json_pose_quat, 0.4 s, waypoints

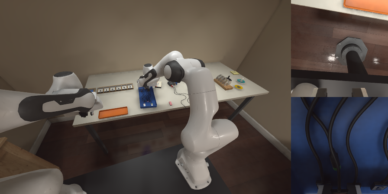R 762 -285 26, 14 -3 -99, 17 99 0, 17. L 395 203 204, 0 0 -100, 9 -100 0, 30. Camera -84 -23 720, 70 -20 -68, -28 -96 0
{"right": {"position": [0.762, -0.285, 0.026], "rotation": [0.071, 0.083, 0.994, -0.007], "gripper": 0.017}, "left": {"position": [0.395, 0.203, 0.204], "rotation": [0.000, -0.999, -0.043, 0.000], "gripper": 0.030}}

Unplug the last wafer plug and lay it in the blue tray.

{"right": {"gripper": 0.032}}
